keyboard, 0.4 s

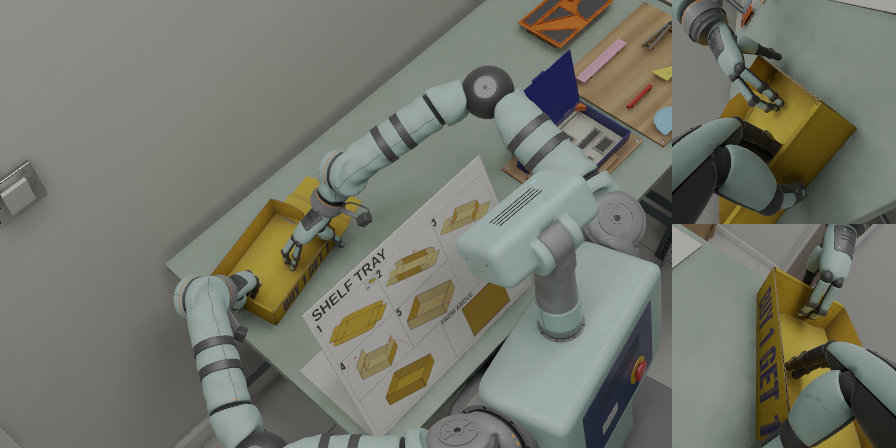R -125 1472 915, 12 99 -5, -92 9 -38, 81, tips 13 -12 103, 18 90 104, 3 91 105. L -257 1466 812, -12 99 7, -52 0 -85, 18, tips 13 -28 104, 18 -60 105, 4 -58 106. Base. Camera 2340, -5 83 56, 100 6 0

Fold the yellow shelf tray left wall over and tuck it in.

R> thumb 0 -1 0 L> a1 s1 x3 thumb 0 -5 1
